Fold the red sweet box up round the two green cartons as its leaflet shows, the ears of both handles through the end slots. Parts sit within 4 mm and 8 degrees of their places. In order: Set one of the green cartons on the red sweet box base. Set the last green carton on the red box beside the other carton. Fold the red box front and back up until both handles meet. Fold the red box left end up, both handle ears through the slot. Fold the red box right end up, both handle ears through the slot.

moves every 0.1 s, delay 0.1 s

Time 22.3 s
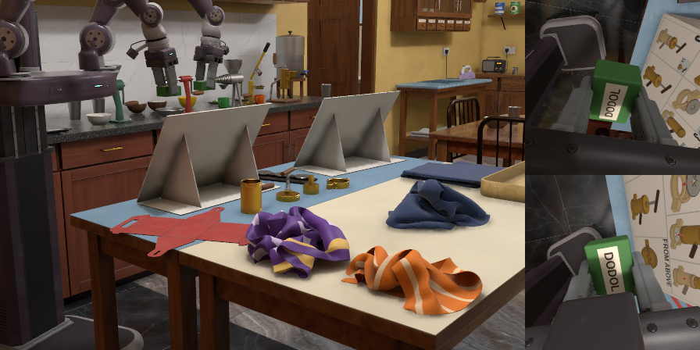C512 R423537716515597517575500433043e363436692 L444536766485597483574500433043e403433771

B471432516
B472433516
B473435515
B473437514
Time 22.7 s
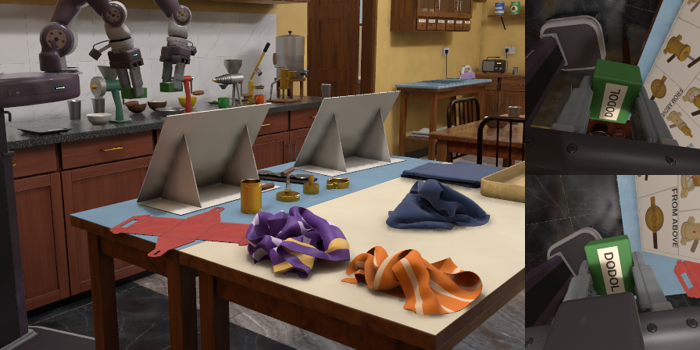C512 R401537699514597518578500437043e342436672 L419536750486597482577500437043e378433753

B474439514
B475440514
B475442514
B476445513
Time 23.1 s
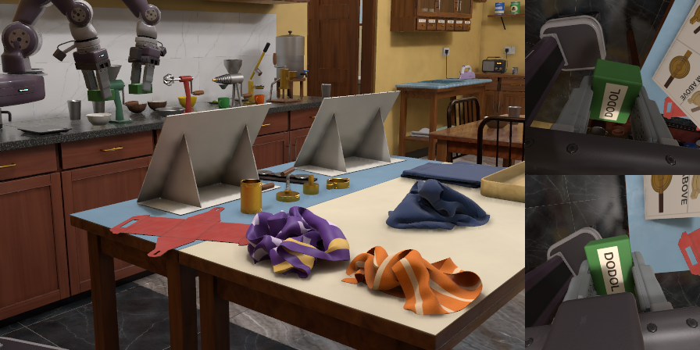C512 R381537683514597518580500440043e324436654 L398536735486597481580500440043e357433736

B477447512
B479449512
B480452511
B481455510
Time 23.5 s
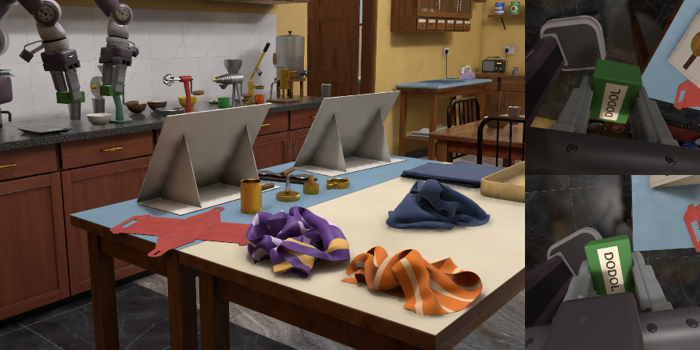C512 R365537669513597519582500443043e309436638 L380536721487597481582500443043e339433721

B481458510
B483462509
B485465508
B486467508
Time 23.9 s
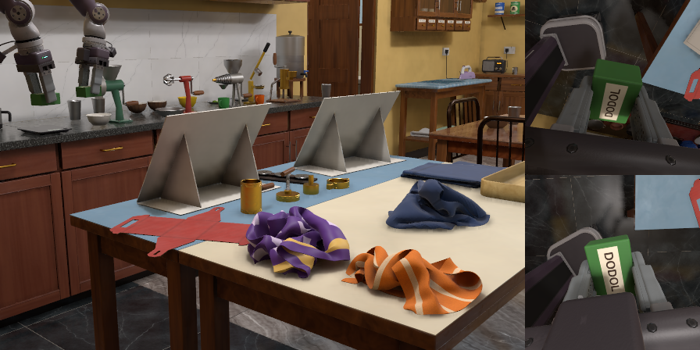C512 R353536658513597519584500445043e298436625 L366536711488597481584500445043e325433709

B487471507
B489474506
B491478505
B492482504
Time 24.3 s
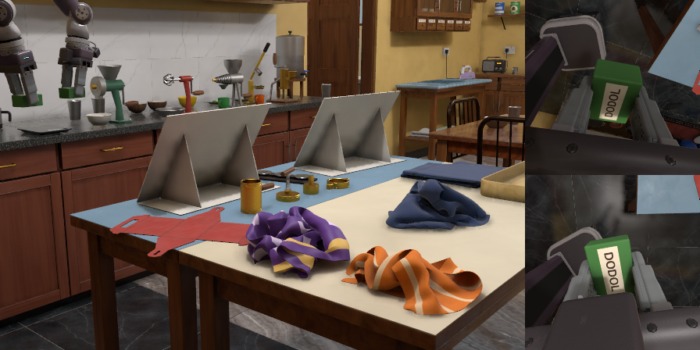C512 R345537650512597519585500447043e291436617 L358536703488597480585500447043e316433701

B494485503
B495489503
B497492502
hold
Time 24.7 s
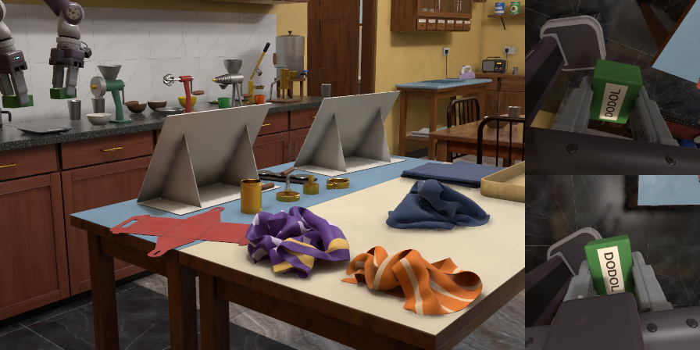C512 R342537647512597519585500448043e287436613 L354536700488597480585500447043e313433697

hold
hold
hold
hold
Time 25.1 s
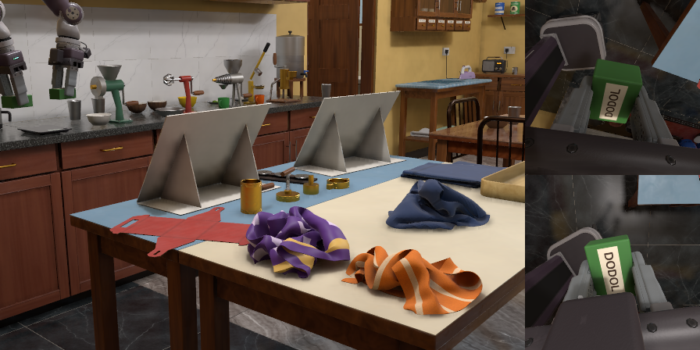C512 R342537647512597519585500448043e287436612 L354537700488597480585500447043e313433697

hold
hold
hold
hold
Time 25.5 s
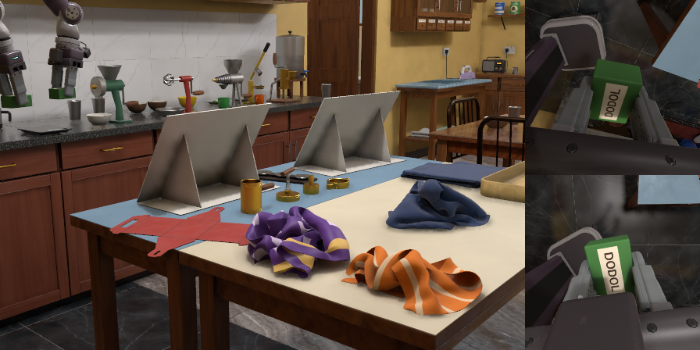C512 R342537647512597519585500448043e287436612 L354536700488597480585500447043e312433697

hold
B504498501
B510494503
B517490505
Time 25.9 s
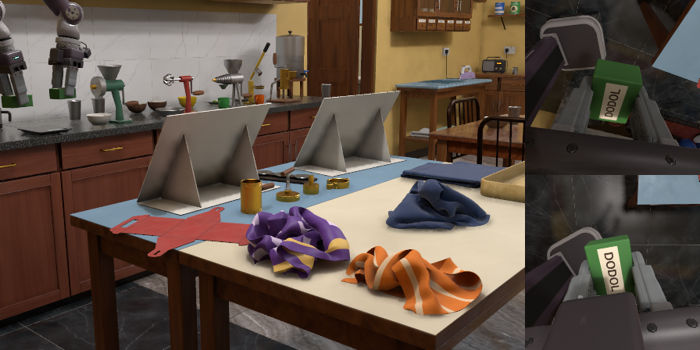C512 R343536646512597519585499448043e289436611 L355536699488597480585499448043e314433696

B524487508
B531484510
B537480511
B543477512
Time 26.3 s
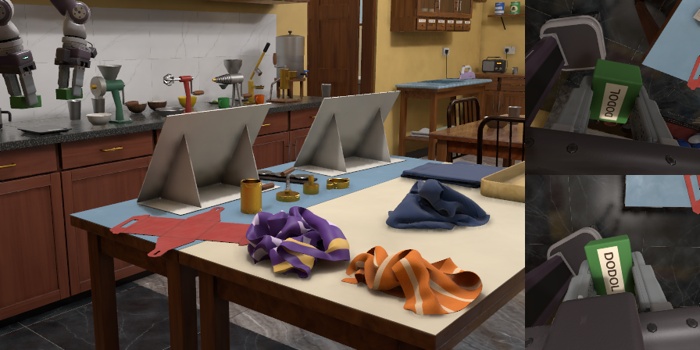C512 R353536639512597520587500450043e300436603 L364536692489597480587500450043e323433688

B548475514
B552472516
B556470517
B559469518
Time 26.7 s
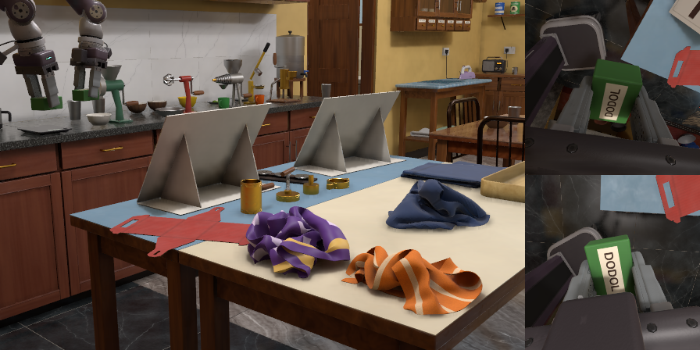C512 R372537627511597520589500454043e320436589 L380536681490597479589500454043e339433675

B562468519
B564467519
B564466519
B564466519
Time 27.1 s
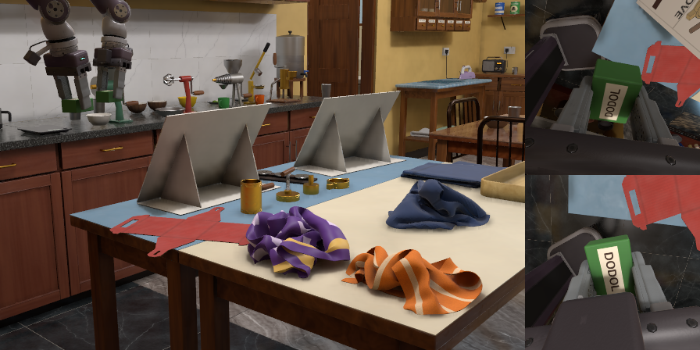C512 R396537614509597521591500460043e346436573 L401536668491597479591500459043e360433660

B563467519
B561468519
B560468518
B556470517
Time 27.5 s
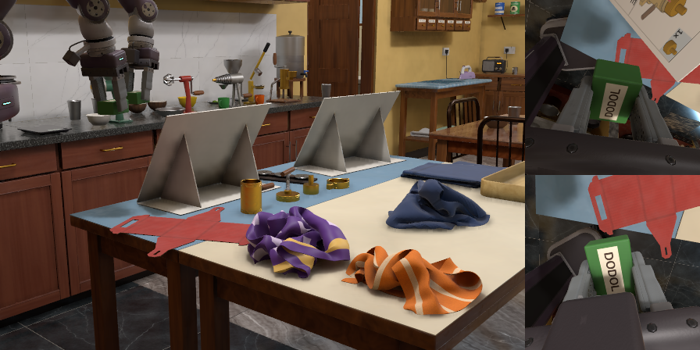C512 R419537603508597521594500465043e372436559 L421536657492597478593500464043e381433647

B552472516
B548474515
B543477513
B537481511
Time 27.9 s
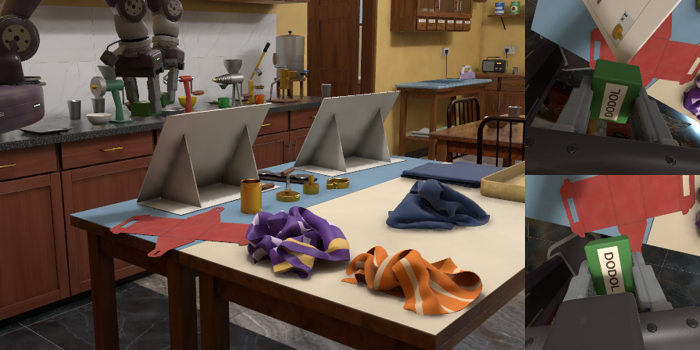C512 R438537595507597522595500469043e393436549 L438536649493597478595500469043e398433637

B531484509
B525487507
B518490506
B511494504
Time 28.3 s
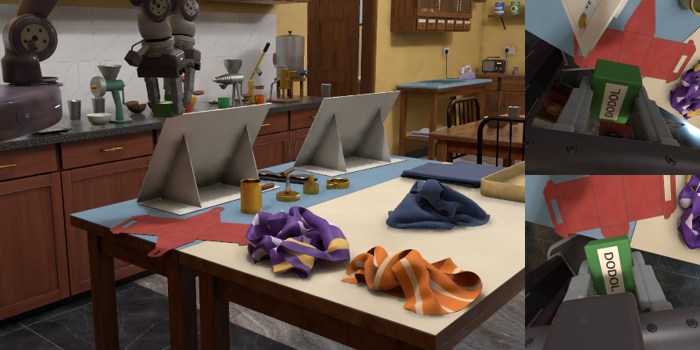C512 R449537591506597522596500471043e404436544 L447537645493597478596500471043e407433632

hold
hold
R498500500 L498500499
R499508500 L502504492
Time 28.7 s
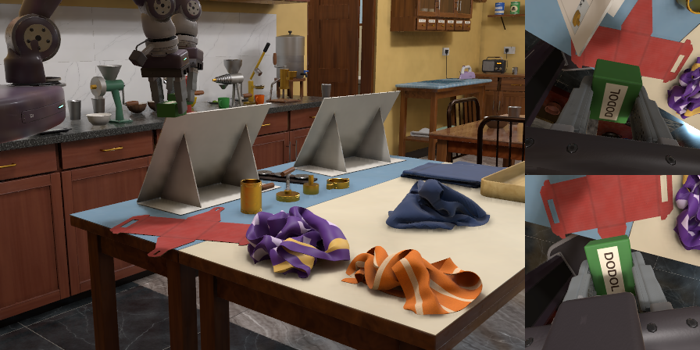C512 R449537591507597522596500472043e406436544 L447536645494597478596500471043e408433632

R501517499 L507510482
R501527499 L511519473
R499535501 L511527468
R497543502 L511536467
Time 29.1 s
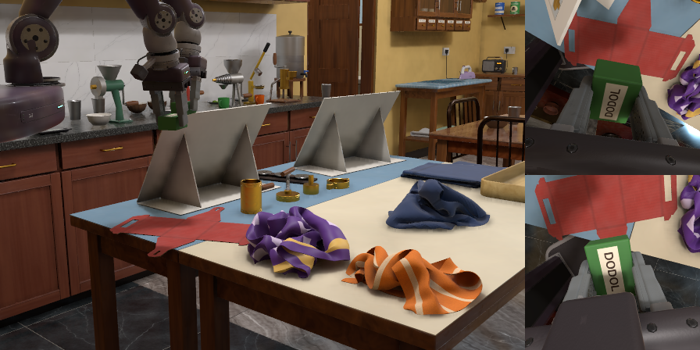C512 R450548592506597521596500471043e410442548 L451545635493597478596501471043e414436629

R497548503 L510543470
R498552503 L508549475
R498552502 L507553481
R498551502 L505555488
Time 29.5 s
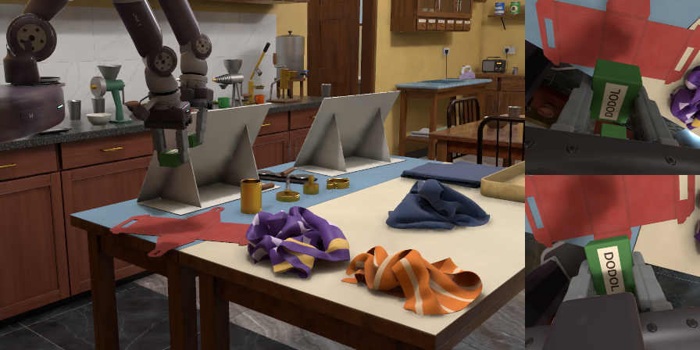C512 R449570593506598521596500472043e417456555 L455566625492597478596501471043e427449627

R498551502 L503556493
R498549502 L502555495
R497546502 L501553496
R498539502 L501546496
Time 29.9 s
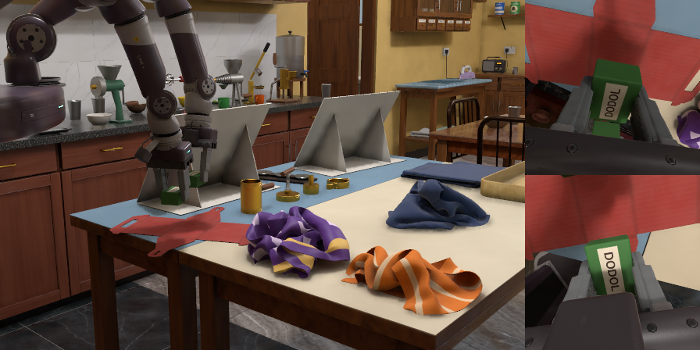C512 R449592595506598521596500471043e421475560 L457590622492597478596501471043e437469628

R498532502 L501538497
R499524501 L500529497
R499517500 L500520498
R499508500 L500510499
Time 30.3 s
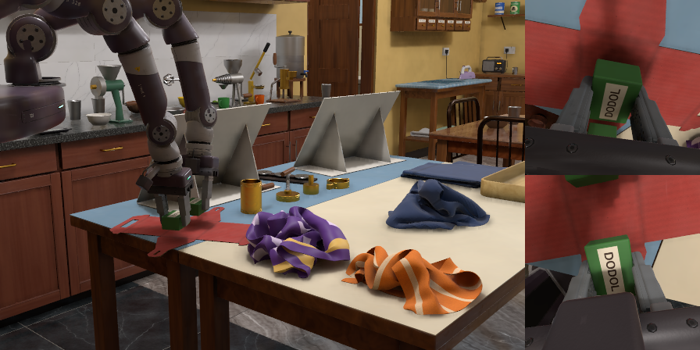C512 R449604595506597521596500471043e422486561 L458603621493597478596500471043e440481628

R499502500
hold
hold
hold
hold
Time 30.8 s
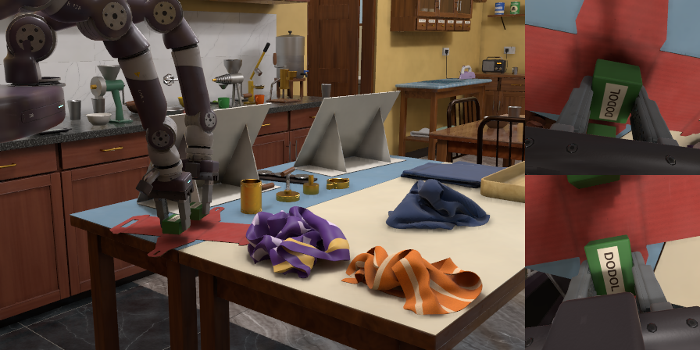C512 R449604596507597522596500471043e422486561 L458604621493597478596500471043e440482628

L500499499
R500498499 L501499499
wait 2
R499499499
hold
L498502500
